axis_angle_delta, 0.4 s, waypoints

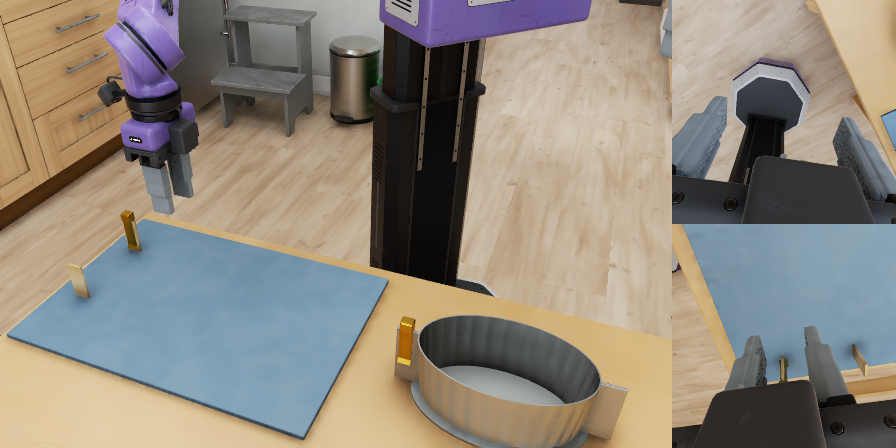R 190 -602 895, 1 0 -100, 67 -74 0, 36. L 480 -13 1110, 0 0 -100, 0 -100 0, 94. Base. Camera 958 -703 1349, -75 34 -56, 42 91 -1

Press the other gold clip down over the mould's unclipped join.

right position: -8.7 -5.3 -2.4; rotation: -0.38 0.87 -0.31 0.3
left position: 0.0 0.0 0.0; rotation: -0.06 -0.96 -0.28 0.1
base: 0.0 0.0 0.0
